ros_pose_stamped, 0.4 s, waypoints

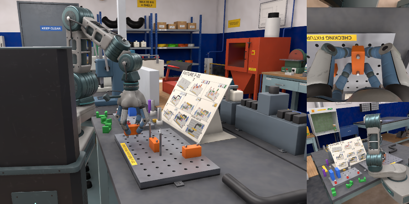R 102 -262 79, 1 0 -100, 87 -50 1, 39, tips 0 -28 156, 30 0 157, 0 29 157, -29 0 156. Base. Camera -862 -296 401, 97 -5 -22, -6 -100 -1
pose: {position: {x: 0.1025, y: -0.2621, z: 0.0792}, orientation: {x: 0.866, y: 0.500, z: 0.006, w: 0.001}}
gripper: {position: 0.0388}
thumb: {thumb_x: 0.0000, thumb_y: -0.0284, thumb_z: 0.1562}
index: {index_x: 0.0298, index_y: 0.0000, index_z: 0.1567}
middle: {middle_x: 0.0000, middle_y: 0.0294, middle_z: 0.1566}
ring: {ring_x: -0.0289, ring_y: 0.0000, ring_z: 0.1563}
base: {forward: 0.0000, left: 0.0000, turn_left: 0.000}

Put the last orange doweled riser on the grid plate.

pose: {position: {x: 0.1009, y: -0.2622, z: 0.0656}, orientation: {x: 0.866, y: 0.500, z: 0.002, w: -0.002}}
gripper: {position: 0.0240}
thumb: {thumb_x: 0.0000, thumb_y: -0.0148, thumb_z: 0.1503}
index: {index_x: 0.0078, index_y: -0.0010, index_z: 0.1467}
middle: {middle_x: 0.0020, middle_y: 0.0084, middle_z: 0.1466}
ring: {ring_x: -0.0090, ring_y: -0.0010, ring_z: 0.1473}
base: {forward: -0.0001, left: 0.0000, turn_left: 0.000}
